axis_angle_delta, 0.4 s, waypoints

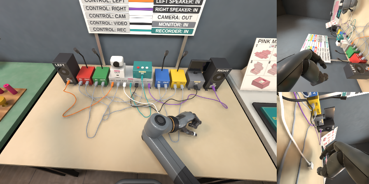R 367 -253 51, -27 -68 -68, 75 -59 30, 13, tips 16 26 123, 25 67 124, 6 44 75, -13 41 66. L 565 527 385, 75 -4 -66, -19 94 -27, 5, tips 17 -31 123, 25 -62 125, 6 -44 75, -13 -40 67. Base. Head 0 50. Camera 127 0 600, 64 0 -77, 0 -100 0

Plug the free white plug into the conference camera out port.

right position: -0.3 -0.3 -3.8; rotation: 0.15 0.01 -0.99 2.9; gripper: 1.3; thumb: 0.1 0.0 0.0; index: 0.0 0.0 0.0; middle: 0.0 0.0 0.0; ring: 0.0 0.0 0.0
left position: 0.0 0.0 0.0; gripper: 0.5; thumb: 0.0 0.0 0.0; index: 0.0 0.0 0.0; ring: 0.0 0.0 0.1
base: 0.0 0.0 0.0
